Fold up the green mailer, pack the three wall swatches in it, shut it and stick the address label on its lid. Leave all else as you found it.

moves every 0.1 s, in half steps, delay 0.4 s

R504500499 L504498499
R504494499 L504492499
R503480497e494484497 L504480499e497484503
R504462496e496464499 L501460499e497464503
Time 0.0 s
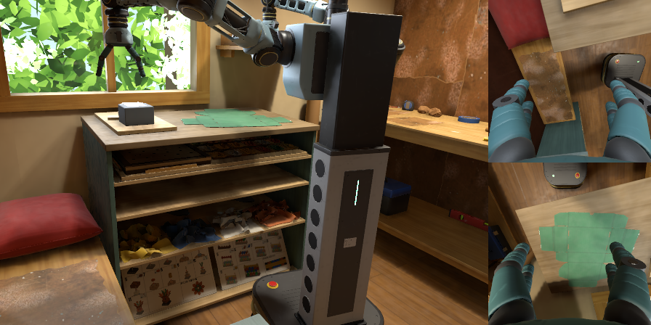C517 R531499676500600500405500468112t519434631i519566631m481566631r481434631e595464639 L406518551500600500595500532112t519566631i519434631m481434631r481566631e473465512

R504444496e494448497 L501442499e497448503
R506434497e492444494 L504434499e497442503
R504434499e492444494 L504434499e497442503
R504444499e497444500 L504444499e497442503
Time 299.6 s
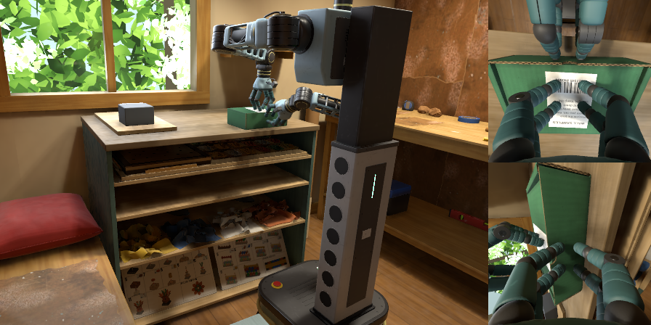C517 R537567649452550572528587459011t519486631i519514631m481513631r481486631e639551611 L526558663498600503417500444025t518520631i519480631m481479631r481521631e487489598

L501488499
Lt500499500
hold
hold
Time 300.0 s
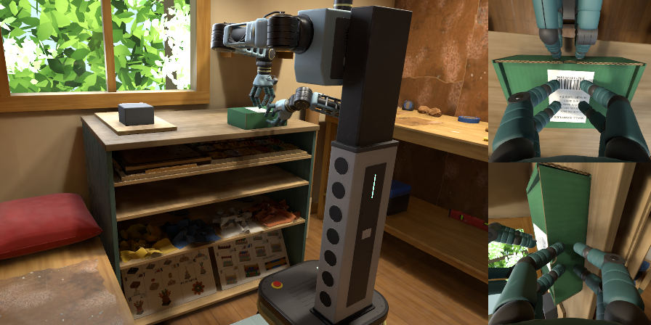C517 R537567649452550572528587459011t519486631i519514631m481513631r481486631e639552611 L526554663498600503417500444027t518522631i519478631m481479631r481522631e486487598

hold
R503498494t500494500i500506500m500506500r500494500 L497494491t500507500i500494500m500494500r500506500
R507494490 L490488484499500499500t500517500i500483500m500483500r500517500
R513490482t500483500i500517500m500517500r500483500 L479478473
R517486475t500480500i500521500m500521500r500479500 L468468462497500497500t500503500i500496500m500496500r500504500
R519484473 L459462450496500499500t500508500i500491500m500490500r500509500
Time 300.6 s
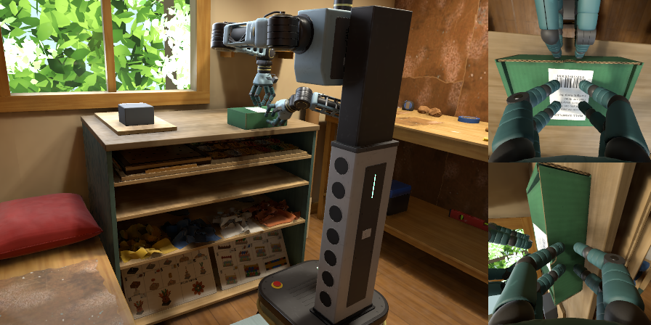C517 R537567649452550572528587459011t519486631i519514631m481513631r481486631e639551611 L526553663498600503417500444026t518521631i519479631m481479631r481522631e486487598

R520484478m500511500 L454460442496500499500t500513500i500487500m500487500r500513500
R517486486e511498497 L451462439496500499500e454476442
R517488492e510498496 L448464436
R514488494 L448468433
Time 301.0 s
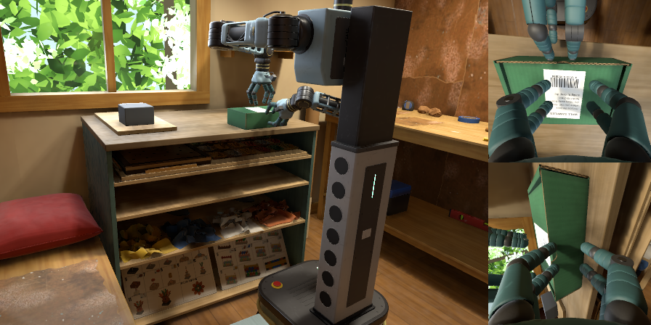C517 R538566647452550572528587459040t519471632i519527631m481527631r481472631e640551610 L524551660499600502417500444054t518535631i519465631m481465631r481535631e483485595

R514490497 L447470432
R514488497 L448472430
R514490497 L447474432
R514490497 L448474430
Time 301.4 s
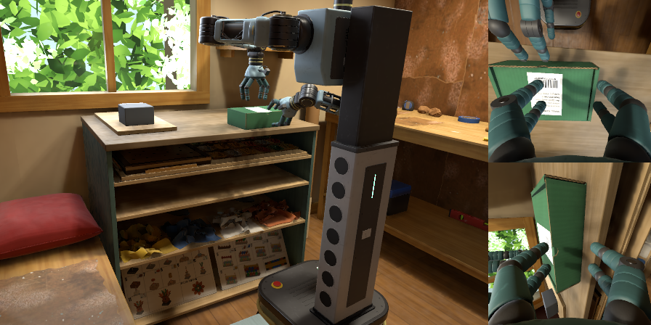C517 R541564644452550572528587459059t519462631i519538631m481538631r481462631e643551609 L516545651500600501417500444078t518547631i519454631m481454632r481546631e476482586

R514490497 L447474432
R514490497 L450474435
R514488497 L454476439
R514488497 L464480452
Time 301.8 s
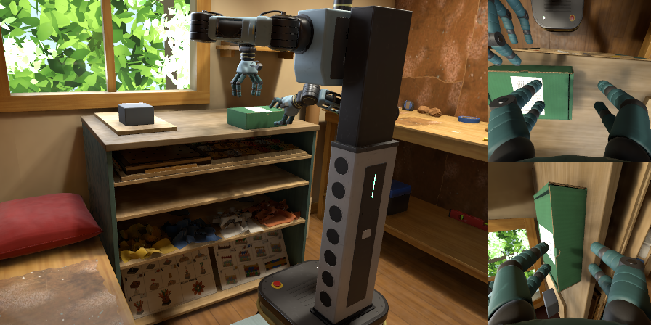C517 R543562644452550572528587459059t519462631i519538631m481538631r481462631e644551609 L507540640500600501417500444080t518548631i519452631m481453631r481548631e469480573

R516490499 L473486464
R516490499 L487492479
R516490499 L496496490
R511492497
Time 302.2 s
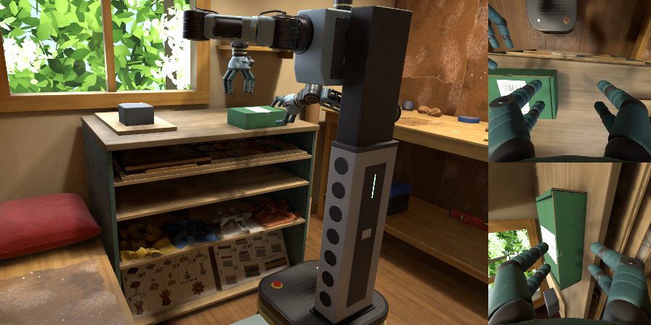C517 R545560643451550572528587459059t519462631i519538631m481538631r481462631e646550609 L499536629500600501417500444080t518548631i519452631m481453631r481548631e465480561

R509494497
hold
hold
hold
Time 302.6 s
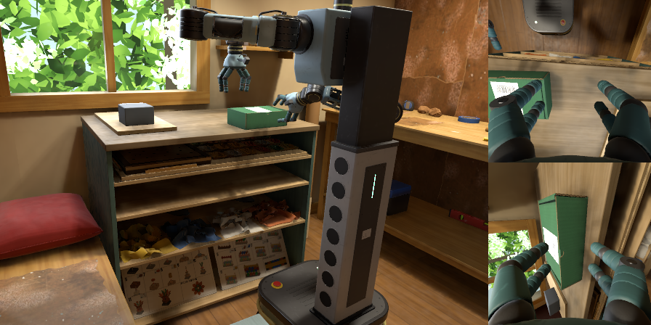C517 R547559643452550572528587459059t519462631i519538631m481538631r481462631e648550609 L496534625500600500417500444080t518548631i519452631m481453631r481548631e465479555

hold
R503500500
R506500500
L503498500
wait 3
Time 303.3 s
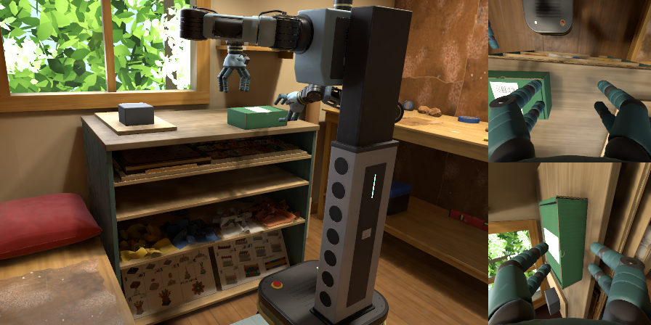C517 R548558643452550572528587459059t519462631i519538631m481538631r481462631e648550608 L495534625500600500417500444080t518548631i519452631m481453631r481548631e465479555

hold
hold
hold
hold
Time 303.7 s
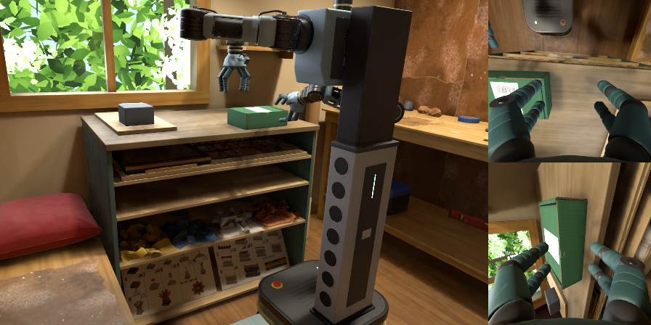C517 R548558643452550572528587459059t519462631i519538631m481538631r481462631e649550609 L496534625500600500417500444080t518548631i519452631m481453631r481548631e465479555

hold
hold
hold
hold
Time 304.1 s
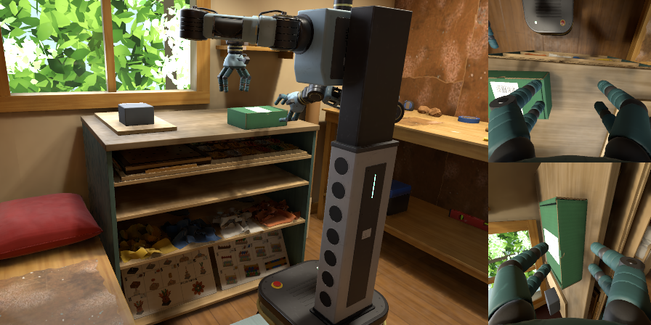C517 R548558643452550572528587459059t519462631i519538631m481538631r481462631e649550609 L496534625500600500417500444080t518548631i519452631m481453631r481548631e465479555

hold
hold
hold
hold
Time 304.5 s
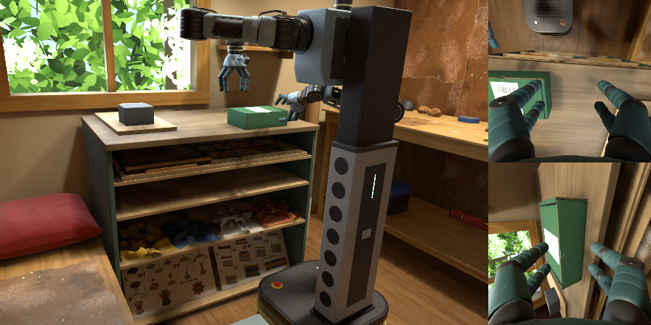C517 R548558643452550572528587459059t519462631i519538631m481538631r481462631e649550609 L496534625500600500417500444080t518548631i519452631m481453631r481548631e465479555

done
